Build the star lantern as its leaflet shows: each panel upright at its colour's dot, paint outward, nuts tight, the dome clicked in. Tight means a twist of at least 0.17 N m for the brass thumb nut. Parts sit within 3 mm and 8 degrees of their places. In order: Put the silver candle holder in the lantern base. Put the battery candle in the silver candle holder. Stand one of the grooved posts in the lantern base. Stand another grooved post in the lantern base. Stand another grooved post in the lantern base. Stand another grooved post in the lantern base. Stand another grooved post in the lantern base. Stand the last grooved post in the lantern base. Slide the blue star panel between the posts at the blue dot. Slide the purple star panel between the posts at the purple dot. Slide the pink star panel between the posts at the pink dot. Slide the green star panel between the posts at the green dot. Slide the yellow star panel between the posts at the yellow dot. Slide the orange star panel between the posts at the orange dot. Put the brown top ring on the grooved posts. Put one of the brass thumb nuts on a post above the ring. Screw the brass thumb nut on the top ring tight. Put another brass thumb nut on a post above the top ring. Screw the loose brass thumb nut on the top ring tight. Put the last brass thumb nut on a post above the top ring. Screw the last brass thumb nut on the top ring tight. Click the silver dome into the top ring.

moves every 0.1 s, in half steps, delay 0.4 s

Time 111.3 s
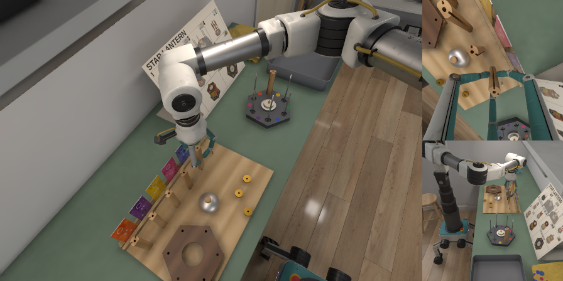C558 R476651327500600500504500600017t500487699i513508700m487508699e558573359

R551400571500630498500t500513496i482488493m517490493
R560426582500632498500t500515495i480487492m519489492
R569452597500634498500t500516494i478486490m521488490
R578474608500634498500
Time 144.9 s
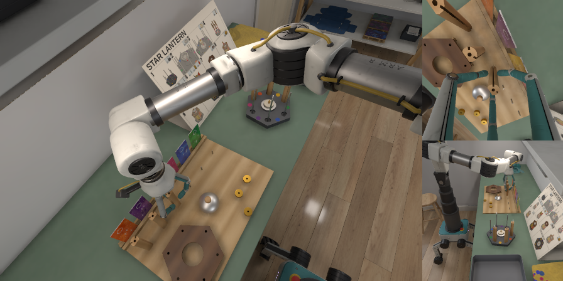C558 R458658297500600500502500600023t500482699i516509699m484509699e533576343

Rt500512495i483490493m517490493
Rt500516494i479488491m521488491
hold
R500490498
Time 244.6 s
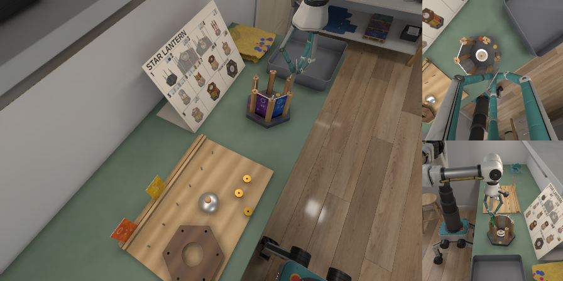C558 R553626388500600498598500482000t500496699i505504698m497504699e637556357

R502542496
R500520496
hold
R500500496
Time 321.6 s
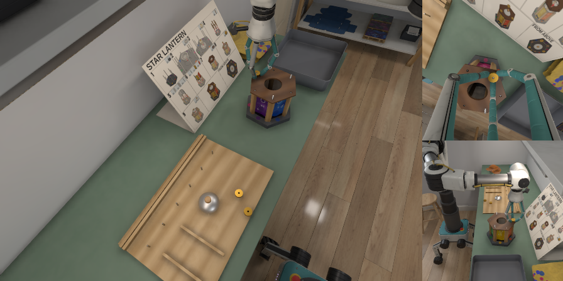C558 R525638401500600499555500583019t500485699i515508699m486509699e608562366

R502496498500658500500
R502496498500658500500e496496502
R502496498500658498500
R502496498500658498500
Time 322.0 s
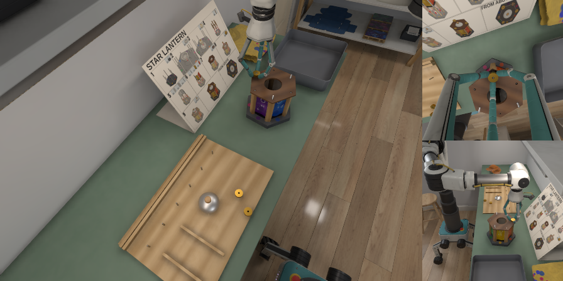C558 R525638401500600500599500510019t500485699i515508699m486508699e608562366

R502496496500658500500
R502496496500658500500
R502496496500658500500
R502496496500658500500
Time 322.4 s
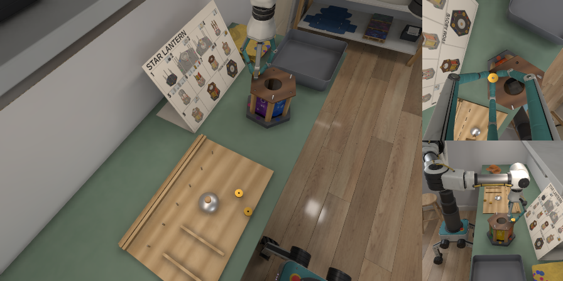C558 R525638401500600500571500429019t500485699i514508699m486508700e608562366

R502496496500658498500
R502496496500658500500
R500496496500658500500e500496500
R500496496500658500500
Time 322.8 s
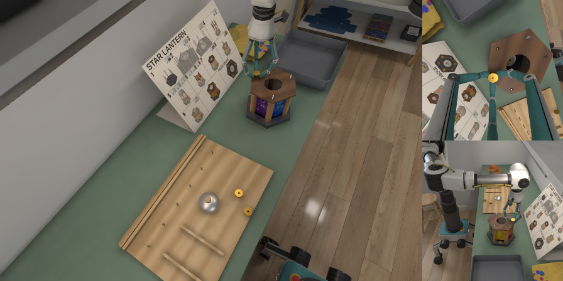C558 R525638402500600500490500401019t500485699i514509699m486508700e608562366

R500496496500658500500
R500496496500650500500
R500496496500610500500
R500496496500562500500
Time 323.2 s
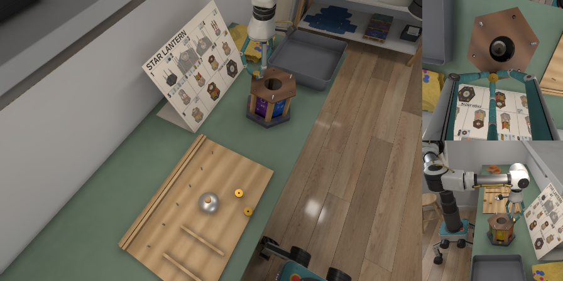C558 R526638401500600500416500445019t500485699i514509699m486508700e608562366

Rt500507498i490496497m510494496
hold
hold
hold
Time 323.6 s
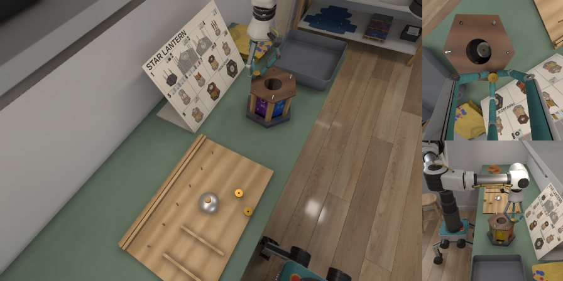C558 R526638401500600500402500518019t500485699i514509699m486508700e608562366

R500496496500498500500t500504499i495498498m505497498
R500496496500494500500t500501500i500500501m500500501
R500496496500490500500t500499500i501500500m499500500
R500496498500480500500t500498500i501501500m499501500
R500498498500442500500t500498499i502501499m499501499
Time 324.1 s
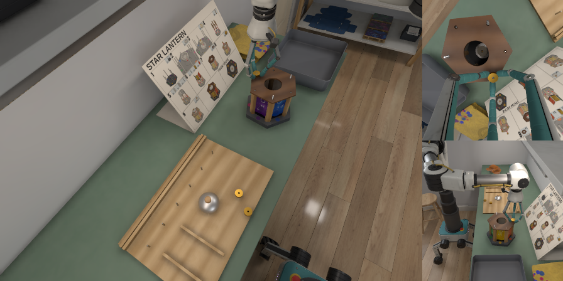C558 R526638401500600500403500524020t500485699i515509699m486508700e608562366

R500498498500398500500t500498500i502501500m498501500
R500498498500364500500t500496500i503502500m497502500
R500496498500348500500t500496500i502501500
R500496498500344500500t500497500
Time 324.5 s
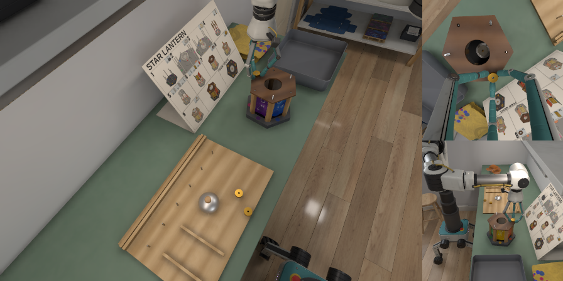C558 R526638401500600500401500517024t500483700i516510700m484509700e608562366

R500496496502342500500e500498500
R500498496502342500500
R500496496500342502500
R500496496500344500500
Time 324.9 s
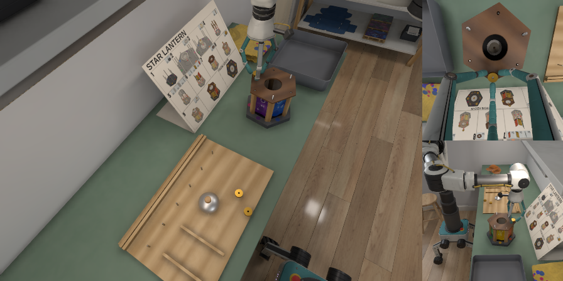C558 R525638401500600500416500446031t500478699i519511699m481511700e608562366

R500496498500344500500
R500498496500344500500
R500498496500342500500e500494500
R500498496500342502500
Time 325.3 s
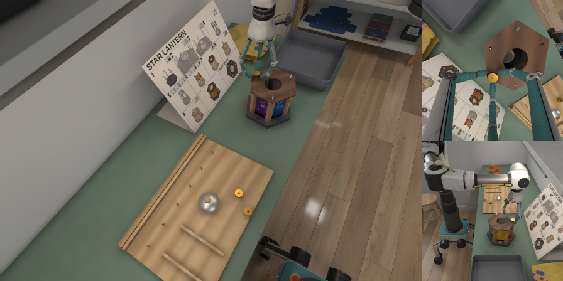C558 R525638401500600500488500401032t500478699i519511699m481512700e608562366

R500496496500342502500
R500496496500344502500
R500496496500344500500
R500496496500344500500
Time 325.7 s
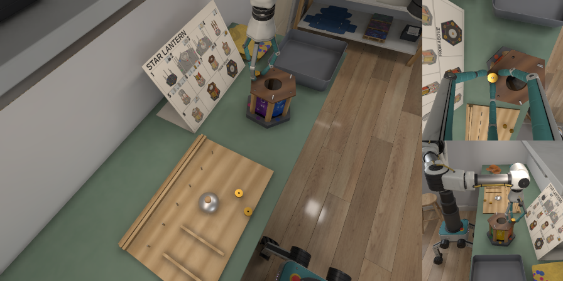C558 R525638401500600500569500428032t500478699i519511699m481512700e608562366

R500496496500342500500
R502496496500342502500
R502498496500342502500
R502498496500344502500
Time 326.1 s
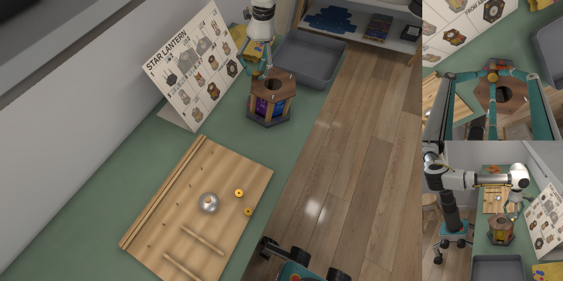C558 R525638401500600500600500507032t500478699i519511699m481512700e608562366

R502498496500344500500e500494500
R502496496500344500500
R500496498500342500500
R502496498500342500500
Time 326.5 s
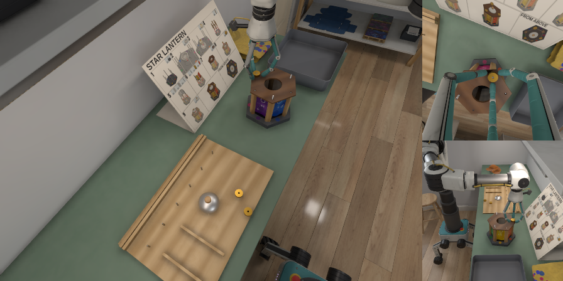C558 R525638401500600500557500582032t500478699i519511699m481512700e608562366

R500496498500350502500
R500496498500392500500
R500496496500440500500
hold
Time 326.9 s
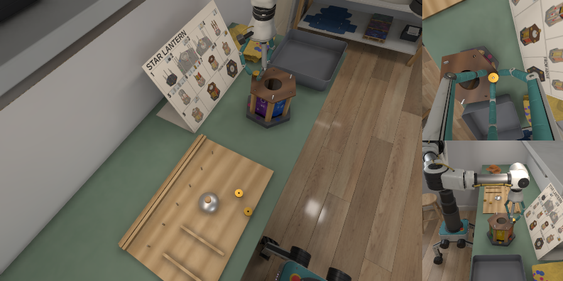C558 R526638401500600500473500596032t500478699i519511699m481512700e608561366

R500498496
hold
hold
R502496498500502500500t500505500i496497500m505497500
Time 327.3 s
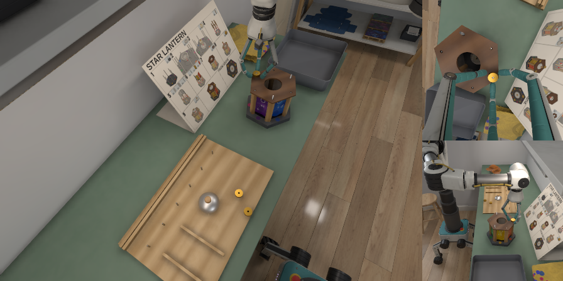C558 R526638401500600500425500566032t500478699i519511699m481512700e608562366

R502496498500504500500
R502496496500506500500t500505500i496498500m505497500
R500496496500516500500t500505500i499500500m505497500
R500498496502554500500t500505500i500501500m501499499
R500498496502600500500t500501499i497498499m504497498
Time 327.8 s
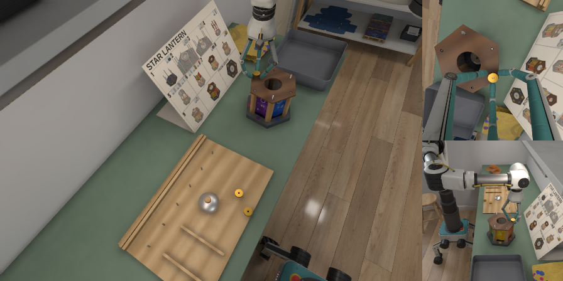C558 R526638401500600500424500565026t500481699i517510699m483510700e608562366

R500498496502636500500t500505498i491495497m508494496
R498496496500652500500t500509497i485492495m513491495
R498496496500656500500t500511497i484492495m514490495e498498500
R498496496500658500500i485493495
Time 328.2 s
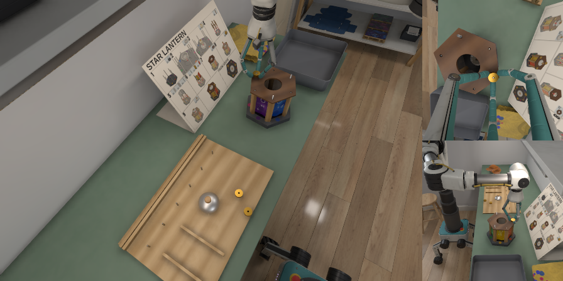C558 R526638401500600500436500577022t500485700i517510700m485510700e608562366

R498496496500658500500
R500496498500658500500
R500496498500658500500
R500496498502658500500
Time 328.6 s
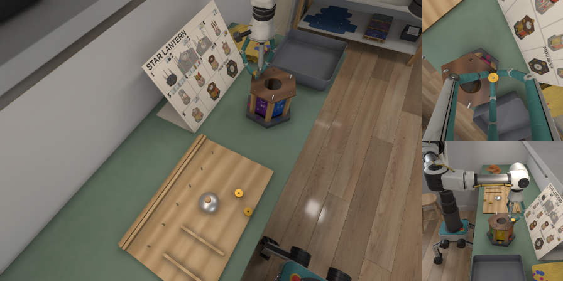C558 R526638401500600500514500599019t500485699i515508699m487508699e608562366

R500498498502658498500
R500498498502658498500e498500500
R502498498500658500500
R502496498500658500500
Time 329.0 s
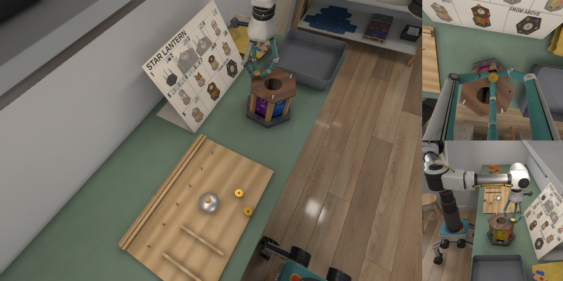C558 R525638401500600499586500552019t500485699i515508699m487508699e608562366

R502496498500658500500
R502498498500658500500
R502498498500658498500
R502498498500658500500e500500500
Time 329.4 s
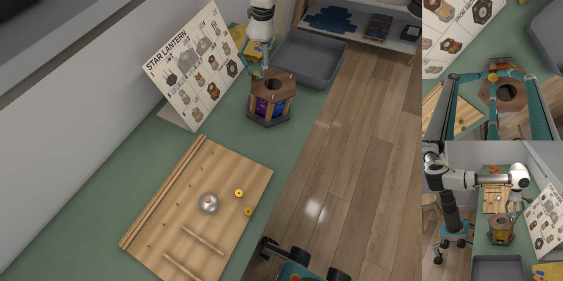C558 R525638401500600500594500466019t500485699i515508699m486508699e608562366

R502498498500658498500
R502496496500658500500
R502496496500658500500
R504498496500658500500
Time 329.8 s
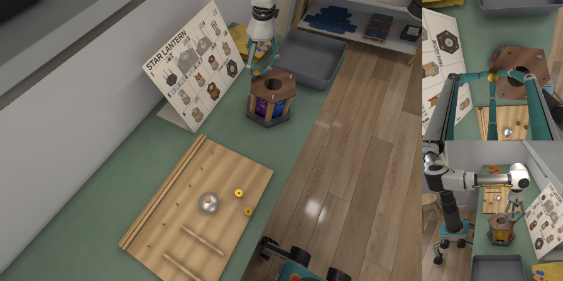C558 R525638401500600500533500406019t500485699i515508699m486508700e608563366

R502498496500658500500
R502498496500658498500e498498500
R502498496500658500500
R503496494500650500500
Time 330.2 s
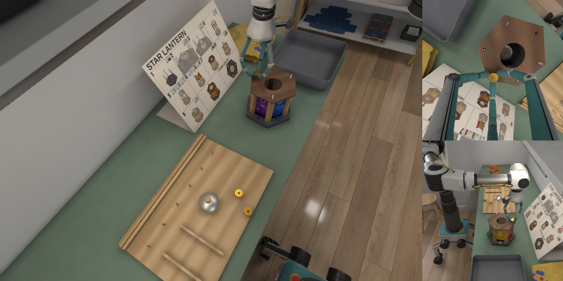C558 R525638401500600500448500415019t500485699i515508699m486508700e608562366

R503498494500608500500
R500498496500560500500
hold
hold
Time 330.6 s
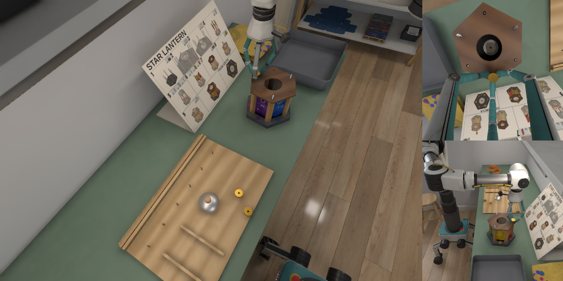C558 R526638401500600500401500487019t500485699i515509699m486508700e608562366

Rt500509497i489493496m512493496
Rt500507498i491494497m510494497
Rt500503499i495497499m505497499
R500496496500496500500t500501500i499500500m500499500
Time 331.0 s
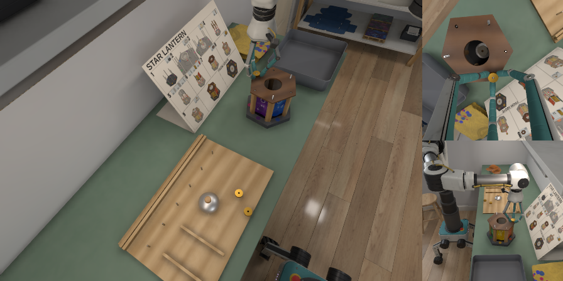C558 R526638401500600500403500523019t500485699i515509699m486508700e608562366

R500498496500492500500t500499500i500501500m499500500
R500498496500488500500t500499500i501501500m499501500
R500498496500462500500t500498500i502501500m499501500
R500496498500420500500t500497500i502501500m498501500
R500496498500378500500t500495500i503501500m497502500
R500496498500356500500m497502499
R500496498500346500500m498501499
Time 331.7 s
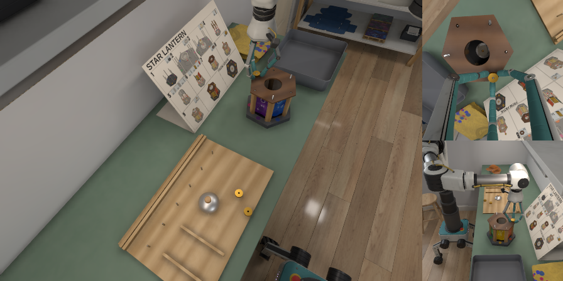C558 R526638401500600500402500520023t500484700i516510700m484509700e608562366

R500496498500344500500t500499500e500496500
R500496498500344500500
R500496498500344500500
R500496496500344500500
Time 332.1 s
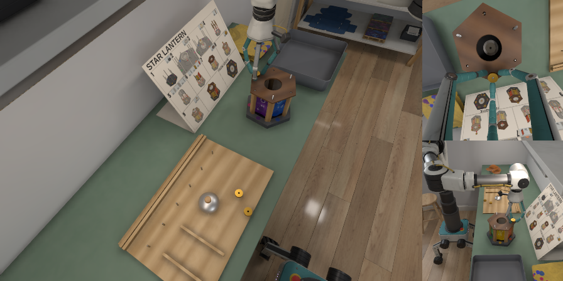C558 R526638401500600500406500465031t500479700i519511700m481511700e608563366

R498498496500342502500
R498498496500342502500
R500498496500342502500
R500496496500344500500e498496500
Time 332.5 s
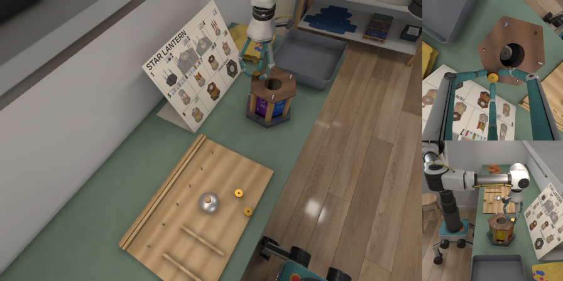C558 R526638401500600500466500406032t500478700i519511700m480511699e608562366

R500496496502344500500
R500496496502344500500
R500498496500342500500
R502498496500342500500
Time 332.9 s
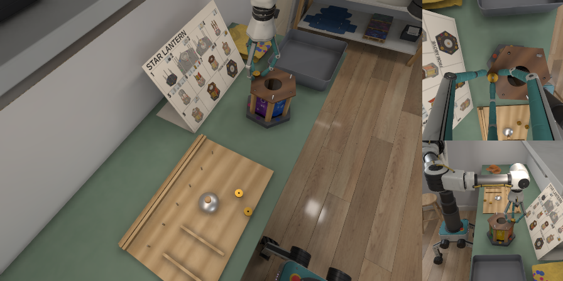C558 R525638401500600500552500414032t500478700i519511700m480511699e608563366

R500496496500342500500
R501496494500344502500
R503496494500344502500
R502498496500344500500e500498500
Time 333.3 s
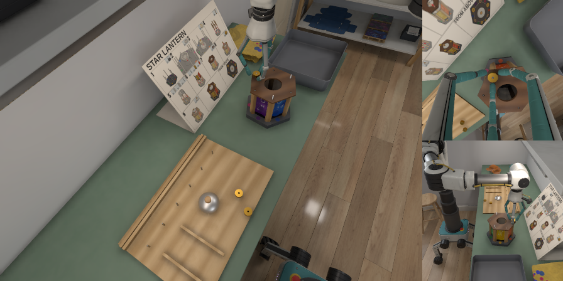C558 R525638401500600500599500485032t500478700i519511700m480511699e608562366

R502498498500342500500
R502496498500342500500
R502496496500344500500
R502496496500344500500
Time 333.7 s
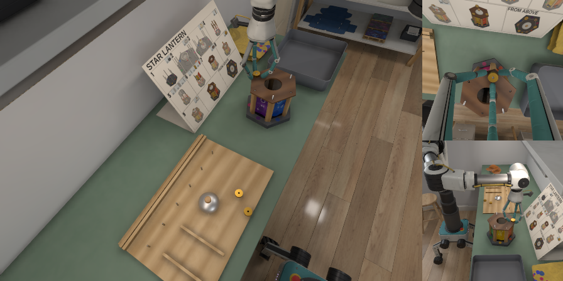C558 R525638401500600500574500567032t500478700i519511700m480511699e608562366

R502496498500344500500
R500498498500370500500
R500498498500416500500
hold
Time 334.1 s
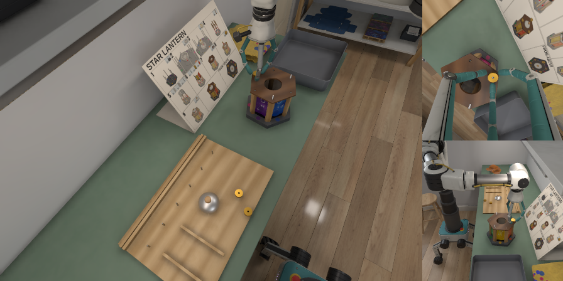C558 R526638401500600500495500600032t500478700i519511700m480511699e608562366

hold
hold
hold
R500496498500502500500t500503500i497498500m502499500
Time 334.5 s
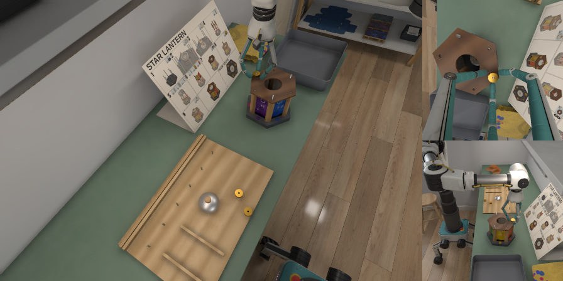C558 R526638401500600500428500570032t500478700i519511700m480511699e608562366

R500496498500504500500t500505500i495497500m504498500
R500496498500506500500t500505500i495497500m504498500
R500496496500516500500t500505500i495497500m504498500
R502496496500554500500t500505500i499500499m504498500e502492500
R502496496500600500500t500501500m504497500
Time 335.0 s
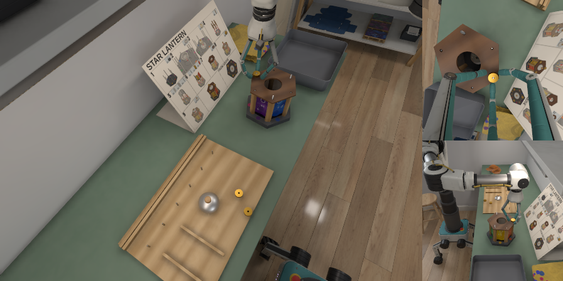C558 R526638401500600500424500566031t500478700i519511700m481511699e608562366

R500496496500636500500t500503498i492496497m504497498
R500498496500652500500t500507497i486493496m508494497
R498498496500656500500t500509497i485492496m508493496
R500496496500658498500t500510497i485492495m510492496
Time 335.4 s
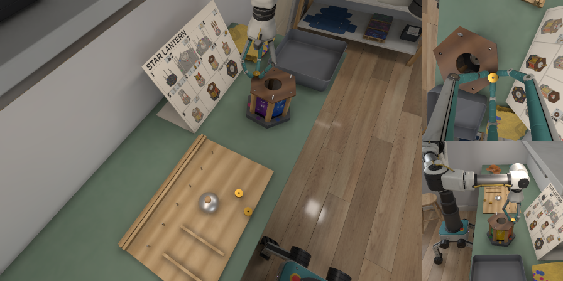C558 R526638401500600500431500573022t500484700i516509700m485510700e608562366

R500496496500658498500t500511497i485492495m512492495
R500496498500658498500i484491494m513492495
R500496498502658500500
R500496498502658500500t500511496
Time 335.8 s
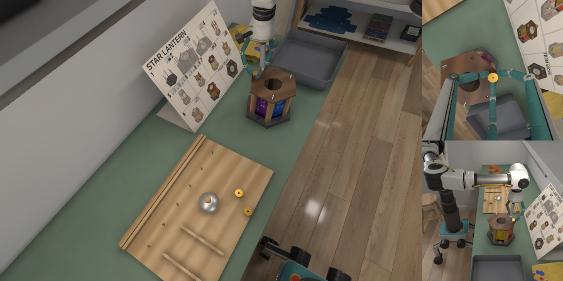C558 R525638401500600500503500600020t500484699i515508700m486509699e608561366

R500496498502658500500e500498500
R500496498500658500500
R500496498500658500500
R502496498500658500500
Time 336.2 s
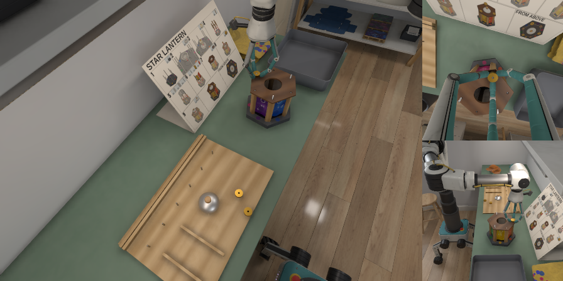C558 R525638401500600500580500560019t500484699i515508700m486508699e608562366

R502496498500658500500
R502496498500658500500
R502498498500658500500
R502498498500658498500e498498500
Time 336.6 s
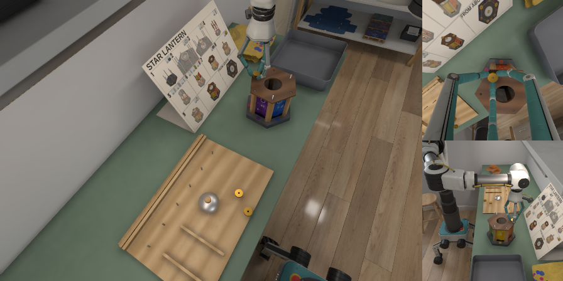C558 R525638401500600500597500476019t500485699i514508700m486508699e608562366

R502496498500658498500
R502496498500658498500
R502496498500658500500
R502496496500658500500
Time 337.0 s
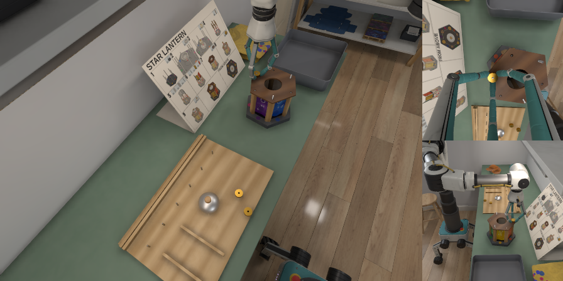C558 R525638401500600500543500410019t500485699i514508700m486509699e608563366

R502496496500658500500
R502498496500658500500
R502498496500658500500t500510497m513490494
R502496496500650500500e500500500
